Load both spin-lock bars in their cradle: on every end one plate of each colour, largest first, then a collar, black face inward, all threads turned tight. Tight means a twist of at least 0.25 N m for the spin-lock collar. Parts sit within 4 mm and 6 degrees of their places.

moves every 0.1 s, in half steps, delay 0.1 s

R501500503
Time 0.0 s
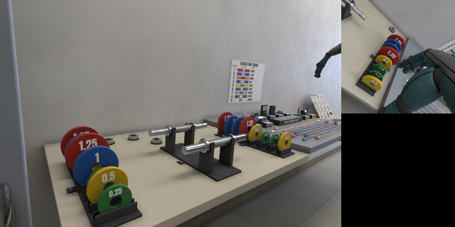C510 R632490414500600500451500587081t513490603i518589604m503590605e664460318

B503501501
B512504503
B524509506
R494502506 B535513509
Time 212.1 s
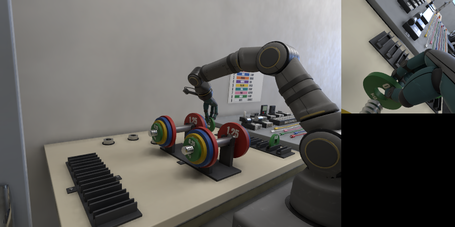C510 R546543472501600500578500563004t514530604i520548605m504547605e575483393

R495498494
R491498491
R489498492
R487498491
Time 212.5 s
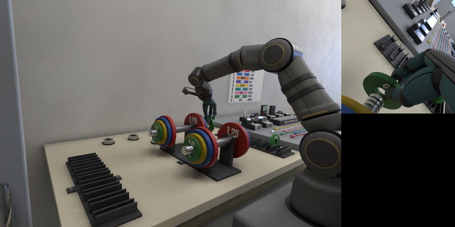C510 R544543471501600501573499568005t514530604i520548605m504547605e575481390

R487498491
R485498489e500502503
R484498488
R485498487t499520492m500491496
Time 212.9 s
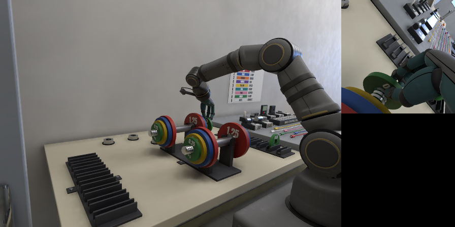C510 R542543469501600501573499568005t514530604i520548605m504547605e575482391

R490498490
hold
hold
hold
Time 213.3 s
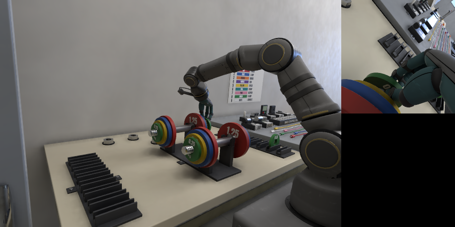C510 R540543467501600501574499568005t512530604i520548605m504547606e575482390

R500500500t500510496i499495498m500495497
Rt501500500i500500501m500499500
Rt500499500i500501500m500501500
Rt500498500i500502500m500501500
Ri500502499m500502499
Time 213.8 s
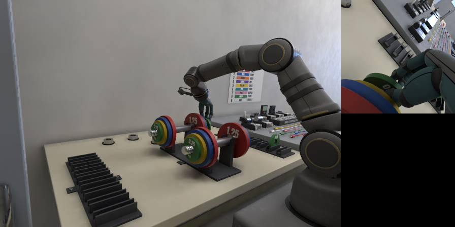C510 R540543467501600501574499568007t513529605i520549606m504549606e575482390

Rt500497500i500503500m500503500
Rt500496500i500503500m500504500
Rt500495500i500502500m500502500
Rt500494500
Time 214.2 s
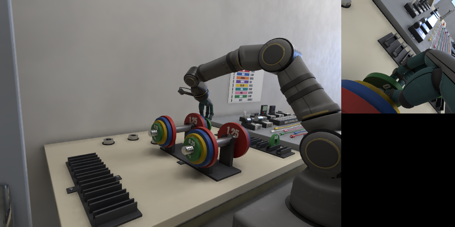C510 R540543467501600501574499568011t513529604i520552605m504552606e575482390

hold
R500486500498496499500t499493501
R502464501497494500500t499492501
R509456509493478507500t500490501i500503500m500504500
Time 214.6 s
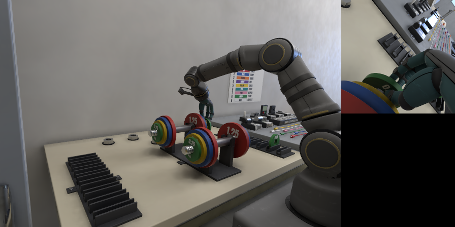C510 R541543468501600501573499568013t513527604i520553605m504553606e575482390

R518468516486454517500m501504500
R526488522478434526500t501496500i500506500m501506500
R526500522476424530500t501500500
R524510522475420531500i500504500m500504500
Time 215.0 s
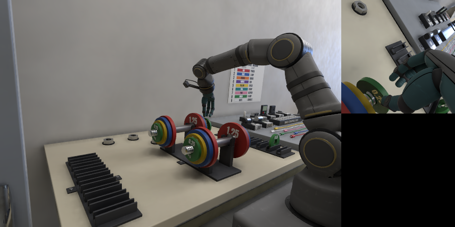C510 R543537470491599489549514586026t513518604i520557605m505557606e584478388

R517516517475420531500m500502500
R511522513474420533500t500499500i500502500
R501526508474420533500t500499500i500501500m500501500
R496532505478428531500
